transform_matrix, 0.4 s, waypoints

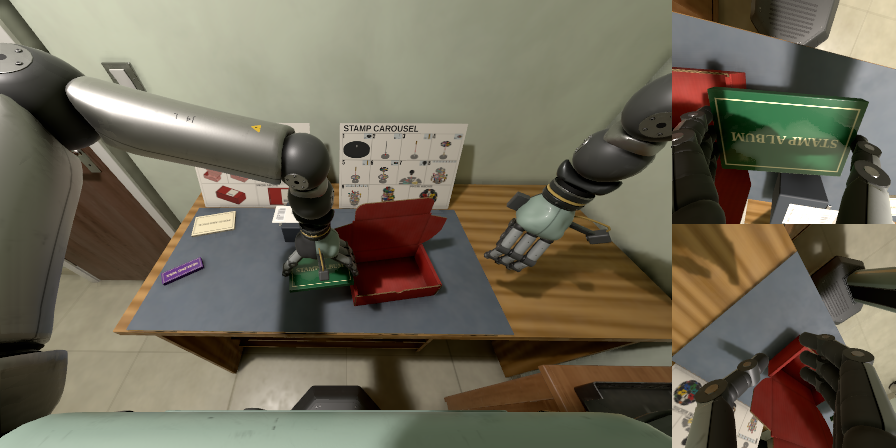R 419 -368 204, -3 14 -99, -85 53 10, 35, tips 0 -27 145, 23 26 147, 0 26 147, -23 26 147. L 418 36 130, 1 -1 -100, -13 99 -1, 126, tips 0 84 140, 23 -81 142, 0 -81 142, -23 -81 142. Base. Head 0 48. Camera 133 -2 611, 67 0 -75, 0 -100 0
right matrix: -0.534 -0.845 -0.025 0.419 -0.839 0.526 0.140 -0.368 -0.105 0.096 -0.990 0.204; gripper: 0.035; thumb: 0.000 -0.027 0.145; index: 0.023 0.026 0.147; middle: 0.000 0.026 0.147; ring: -0.023 0.026 0.147
left matrix: -0.992 -0.130 0.007 0.418 -0.130 0.991 -0.014 0.036 -0.005 -0.015 -1.000 0.130; gripper: 0.126; thumb: 0.000 0.084 0.140; index: 0.023 -0.081 0.142; middle: 0.000 -0.081 0.142; ring: -0.023 -0.081 0.142
base: 0.000 0.000 0.000
head: 0.000 0.838

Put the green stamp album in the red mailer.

right matrix: -0.534 -0.845 -0.025 0.419 -0.839 0.526 0.141 -0.368 -0.106 0.097 -0.990 0.204; gripper: 0.036; thumb: 0.000 -0.028 0.145; index: 0.023 0.026 0.146; middle: 0.000 0.026 0.146; ring: -0.023 0.026 0.146
left matrix: -0.990 -0.141 0.003 0.438 -0.141 0.990 -0.020 -0.081 0.000 -0.020 -1.000 0.126; thumb: 0.000 0.071 0.146; index: 0.023 -0.074 0.145; middle: 0.000 -0.073 0.145; ring: -0.023 -0.073 0.146
